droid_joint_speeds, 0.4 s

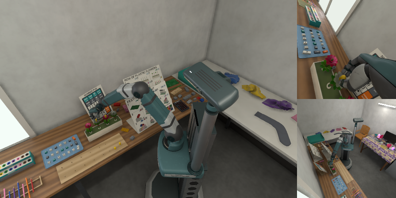R joints 22 32 98 13 0, 644 -217 170, 0 0 -100, 93 -37 0, 16, tips 15 31 124, 24 62 125, 6 63 125. Torso joints 625. Base. Camera 151 690 1192, 6 -75 -66, -100 -6 -3

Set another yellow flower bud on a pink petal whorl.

[0.00, -0.05, 0.06, -0.01, 0.00, 0.83, 0.000, 0.000, 0.000, 0.000, 0.000, 0.000, 0.000, 0.000, 0.000, 0.000, 0.000, 0.000, 0.000]
